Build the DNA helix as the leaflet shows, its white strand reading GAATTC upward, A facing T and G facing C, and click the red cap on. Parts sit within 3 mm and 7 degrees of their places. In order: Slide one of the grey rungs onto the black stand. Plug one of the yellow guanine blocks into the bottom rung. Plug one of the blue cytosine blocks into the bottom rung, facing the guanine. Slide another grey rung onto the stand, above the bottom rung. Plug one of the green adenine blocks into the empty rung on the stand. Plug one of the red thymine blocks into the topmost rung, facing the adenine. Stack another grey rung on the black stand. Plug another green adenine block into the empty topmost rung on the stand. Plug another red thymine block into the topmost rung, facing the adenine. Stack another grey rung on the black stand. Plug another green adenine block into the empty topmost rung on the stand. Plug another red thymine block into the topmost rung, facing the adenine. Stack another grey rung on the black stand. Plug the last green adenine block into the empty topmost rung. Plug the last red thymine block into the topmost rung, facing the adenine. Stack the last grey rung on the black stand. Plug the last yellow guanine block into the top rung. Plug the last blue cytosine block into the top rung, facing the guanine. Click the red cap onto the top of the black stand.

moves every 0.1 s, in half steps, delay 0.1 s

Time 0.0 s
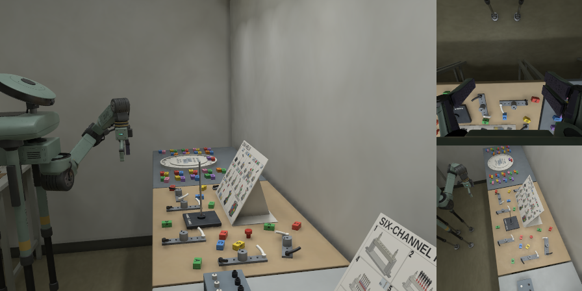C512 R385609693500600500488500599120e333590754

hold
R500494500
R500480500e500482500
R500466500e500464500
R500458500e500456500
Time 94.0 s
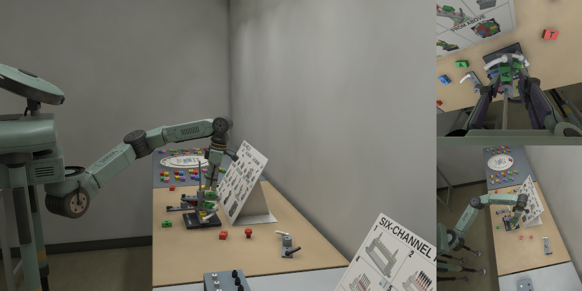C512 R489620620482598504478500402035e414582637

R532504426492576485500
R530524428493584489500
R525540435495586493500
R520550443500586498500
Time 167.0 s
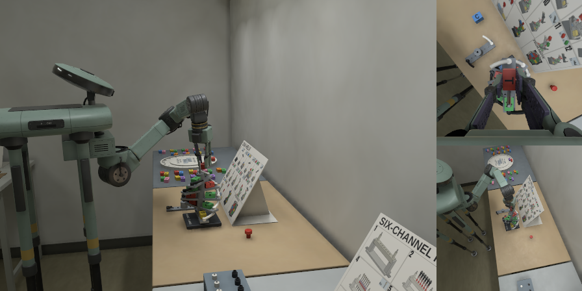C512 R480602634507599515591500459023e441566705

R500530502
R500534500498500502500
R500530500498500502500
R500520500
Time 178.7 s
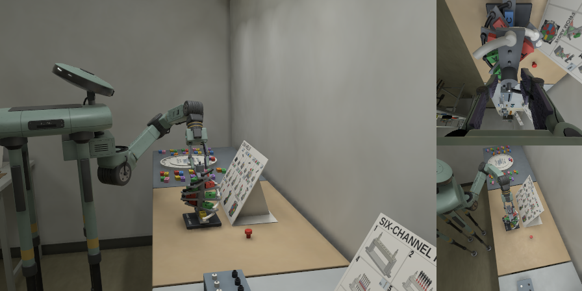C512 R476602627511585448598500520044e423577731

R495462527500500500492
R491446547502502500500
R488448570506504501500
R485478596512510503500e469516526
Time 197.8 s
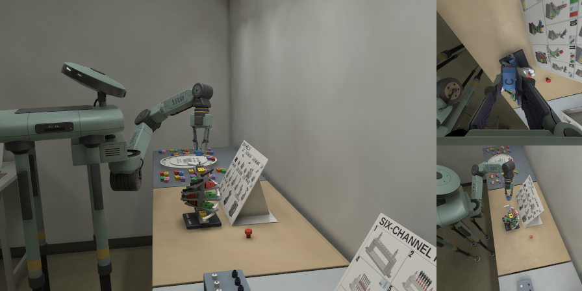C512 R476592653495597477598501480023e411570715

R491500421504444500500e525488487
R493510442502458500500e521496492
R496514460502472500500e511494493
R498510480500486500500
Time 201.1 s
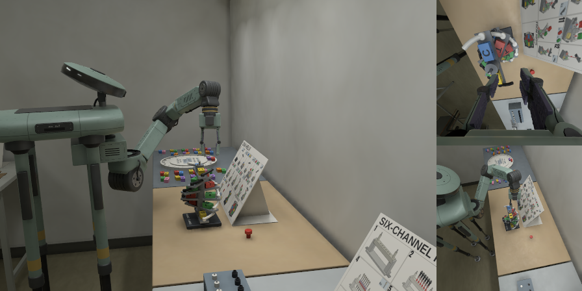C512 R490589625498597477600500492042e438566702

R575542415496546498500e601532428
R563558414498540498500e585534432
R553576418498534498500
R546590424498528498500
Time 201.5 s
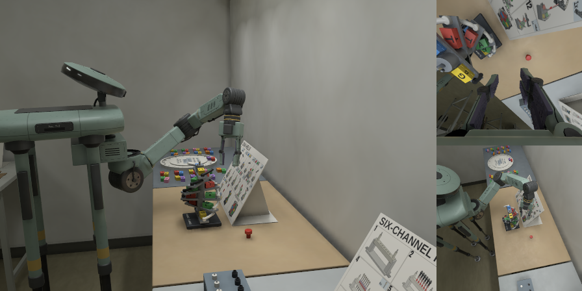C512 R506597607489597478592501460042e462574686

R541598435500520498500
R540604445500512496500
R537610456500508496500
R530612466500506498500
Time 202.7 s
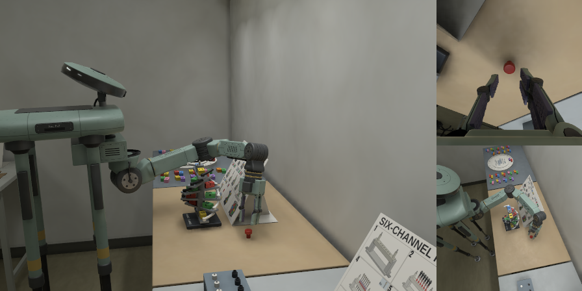C512 R521644587486597480582500443042e480596673

R502532502
R500538502
R500534500
R500528500
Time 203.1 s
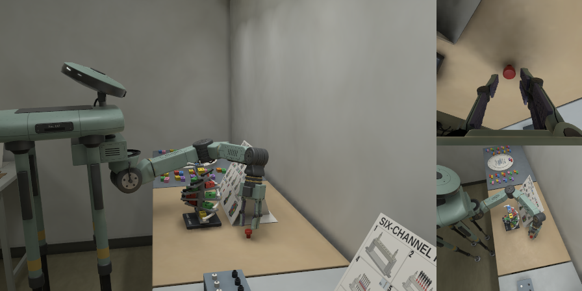C512 R522650587486597480582500443042e480599674

R500522500
R500514500
R500510500
R500506500
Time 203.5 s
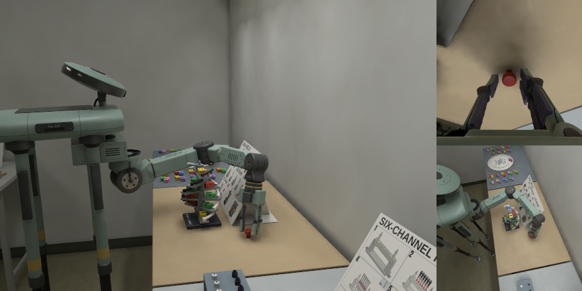C512 R522654587486597480582500443042e480601675

hold
R500500500500500500460
R500500500500500500460
R500500500500500500460
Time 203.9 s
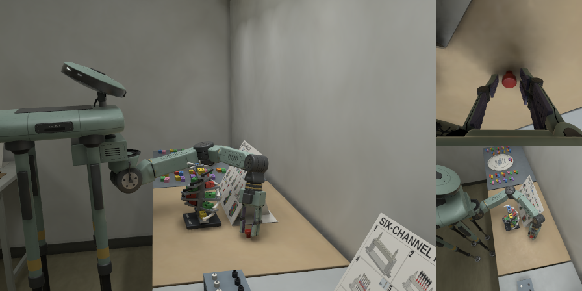C512 R522655587486597480582500443041e480601675

hold
hold
hold
hold
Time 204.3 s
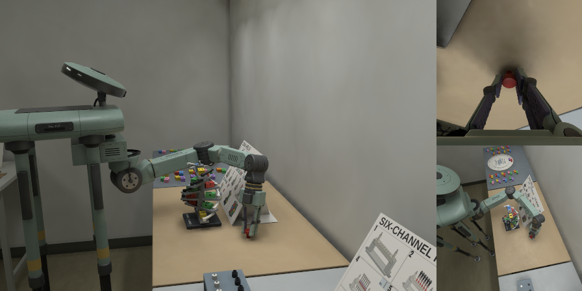C512 R522655587486597480582500443026e480602675

hold
R500496500
R500482500
R500466500
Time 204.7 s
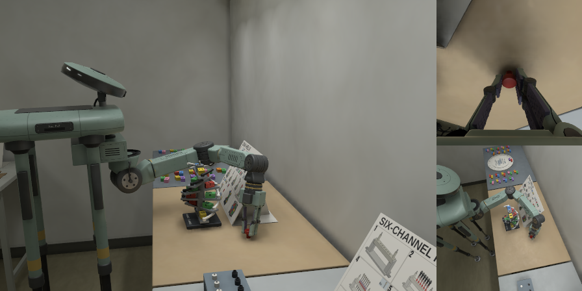C512 R522655587486597480582500443025e480601675

R500452500
R500448500
R498464500
hold
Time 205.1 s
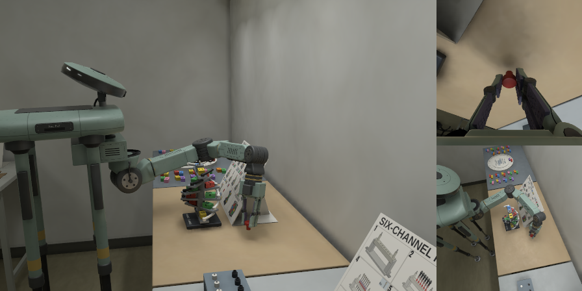C512 R522646587486597480582500443025e480597674

hold
hold
hold
R500482500
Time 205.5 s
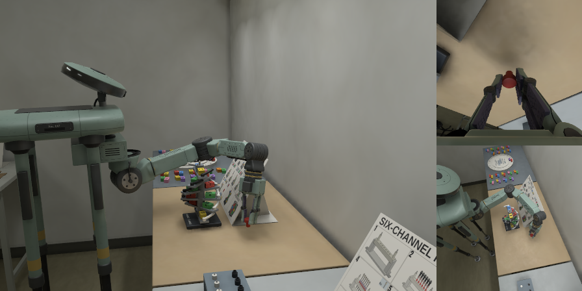C512 R521644587486597480582500443025e480596674

R496460500500502500500
R486436504
R477420509500504500500
R464408518500508502500
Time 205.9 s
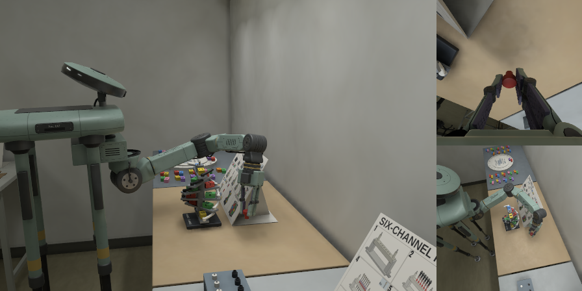C512 R520634588486597480581499442025e479592673

R452402524500510502500e478462515
R449404532500510502500e474464521
R448402540500510502500e470462523
R449404548500510502500
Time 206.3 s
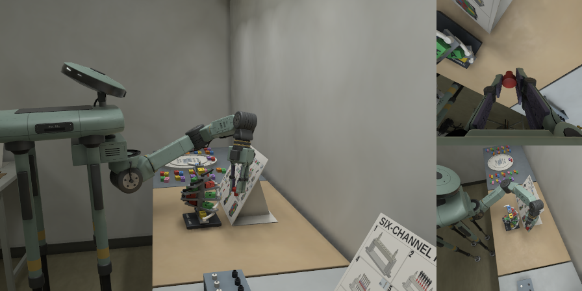C512 R510613593485597481577500436025e474583677

R450410554500508502500
R446418560
R441428567
R434442574502496502500
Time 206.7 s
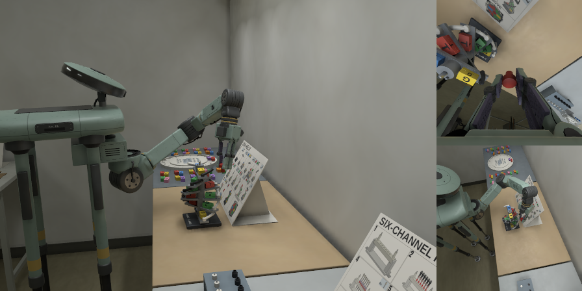C512 R498594605484597481574499433025e465575684

R426456579502492500500e441492565
R430476572500488502500
R439490563500486502500
R453500546502488502500
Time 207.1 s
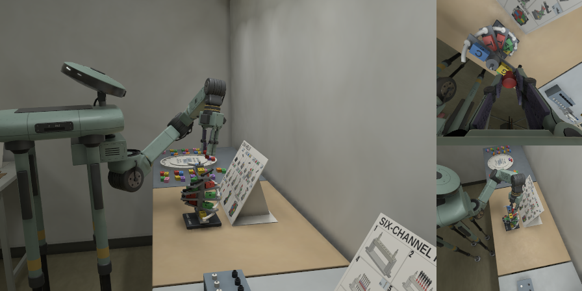C512 R483586621486597480579499438025e452573697

R465502530502492502500
R482502516
hold
hold
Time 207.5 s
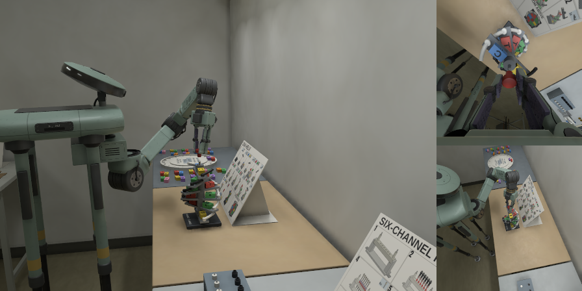C512 R477586626486597481582500442025e444573704

hold
R500508502
R502516502498498498500
R502516500
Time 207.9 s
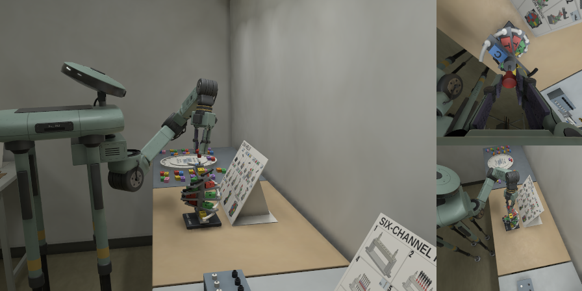C512 R477587626486597481582500442025e444574704

R500514500
R500512500
R500512500
R500512500
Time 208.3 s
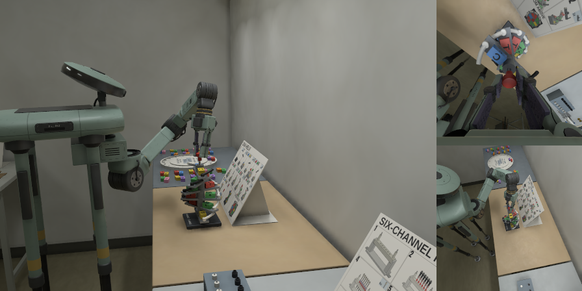C512 R477590626487597480582499443025e444576705

R500512500
R500514500
R500512500
R500510500
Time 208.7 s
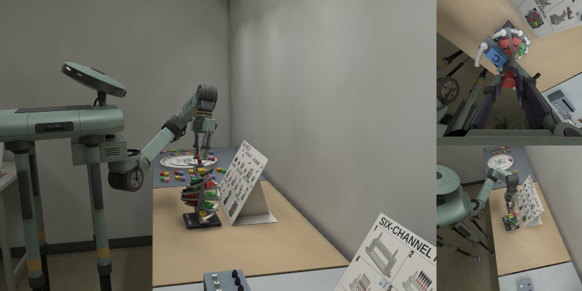C512 R477593626487597480582499443025e444577706

R500508500
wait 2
R500506500
R500510500
R500514500
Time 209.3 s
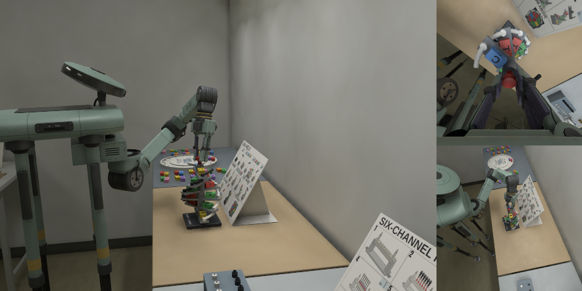C512 R477594626487597479582499443025e443578707

R500516498
R500518498e506512501
R500518498
hold
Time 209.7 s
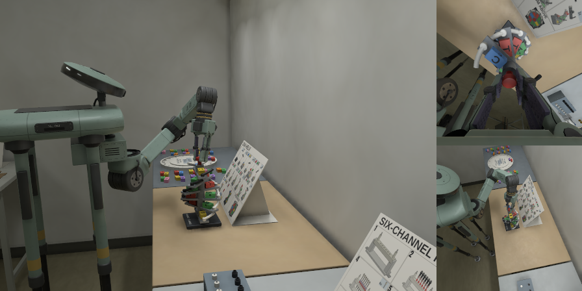C512 R477594626487597480582499443025e444578707

hold
R502512500
R502506500
R502502500
R502498500
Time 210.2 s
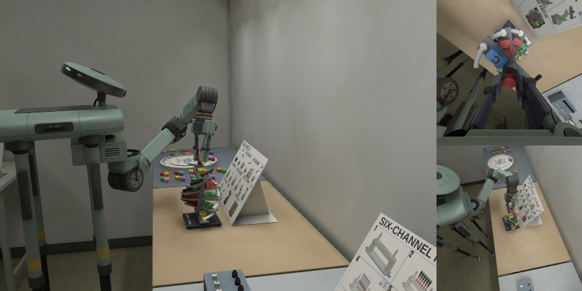C512 R477594626486597480582500443025e444578707

hold
hold
R502498500500500498517
hold
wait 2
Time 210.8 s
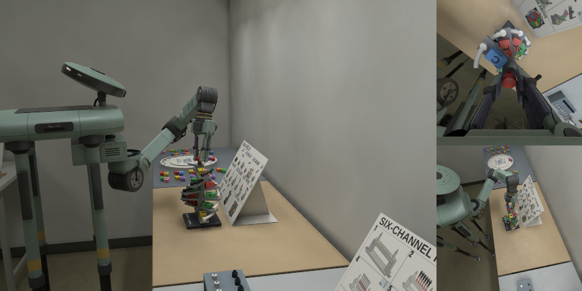C512 R477594626487597480582499443029e444578707

hold
hold
R498490500
R498470500
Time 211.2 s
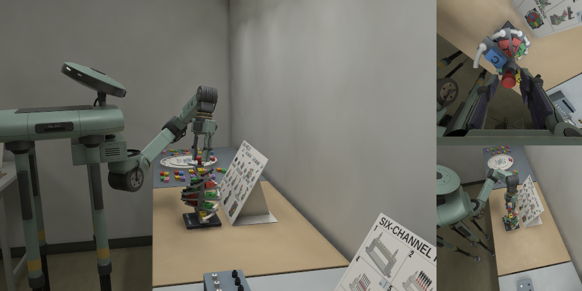C512 R477594626487597480582499443042e444578707

R486454502498500502518
R464446506496500504500
R435454511493500505500
R403470515489500507500e457512533
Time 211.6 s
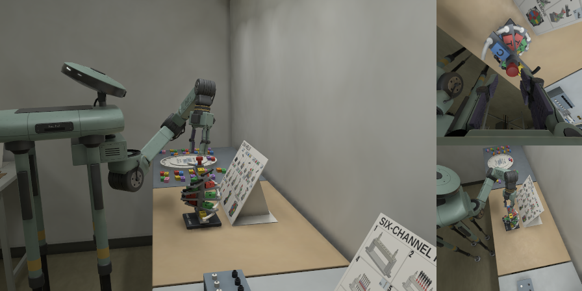C512 R473585627486597479582500443047e442574705

R389488517489500509500
R397496516489500511500
R421504513491502509500
R447516508495502507500
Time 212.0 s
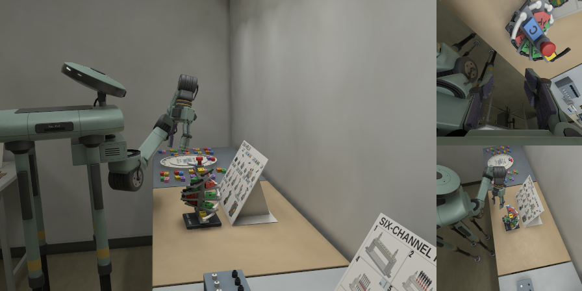C512 R452581630481594471582499443060e431577713

R472520503
hold
hold
hold
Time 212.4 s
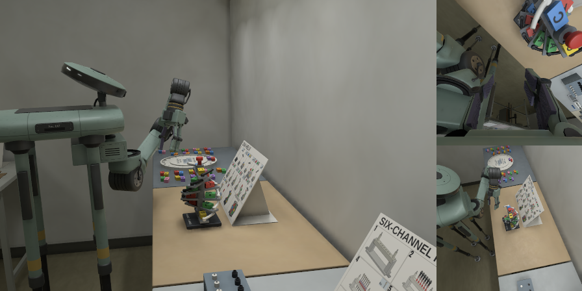C512 R444584631479593469582500443060e427581716

hold
hold
hold
hold
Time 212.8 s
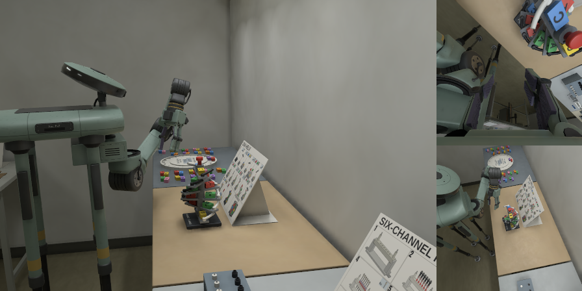C512 R444584631478593469582500442060e427581716

hold
hold
hold
hold
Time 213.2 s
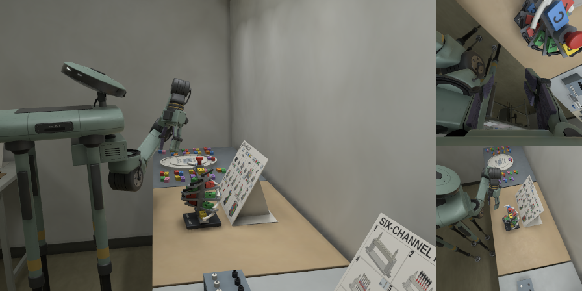C512 R445584631478593469582500442060e428581716

done
